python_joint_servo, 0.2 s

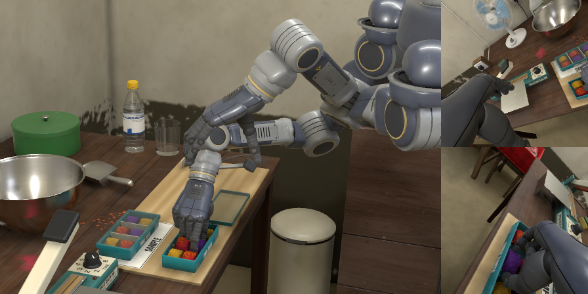R joints 41 37 -74 83 62 -68 -50, 465 -65 30, 1 -1 -100, 23 97 0, 23, tips 15 20 124, 15 72 125, 7 45 63, -10 42 56, -22 42 51. L joints -70 79 56 127 -71 -100 -45, 402 136 325, 0 0 -100, -100 0 0, 96, tips 15 12 123, 21 -106 124, 4 -106 125, -13 -107 122, -28 -104 102. Torso joints 621. Camera 340 1257 793, 6 -93 -37, -100 -7 2
right.servo_j([0.723, 0.654, -1.286, 1.456, 1.086, -1.194, -0.865])
right.gripper.move(0.023)
right.move_thumb(0.015, 0.020, 0.124)
right.move_index(0.015, 0.072, 0.125)
right.move_middle(0.007, 0.045, 0.063)
right.move_ring(-0.010, 0.042, 0.056)
right.move_little(-0.022, 0.042, 0.051)
left.servo_j([-1.221, 1.371, 0.984, 2.213, -1.236, -1.739, -0.787])
left.gripper.move(0.096)
left.move_thumb(0.015, 0.012, 0.123)
left.move_index(0.021, -0.106, 0.124)
left.move_middle(0.004, -0.106, 0.125)
left.move_ring(-0.013, -0.107, 0.122)
left.move_little(-0.028, -0.104, 0.102)
torso.move(0.621)

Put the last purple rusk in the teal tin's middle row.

right.move_ring(-0.010, 0.043, 0.056)
right.move_little(-0.021, 0.042, 0.051)
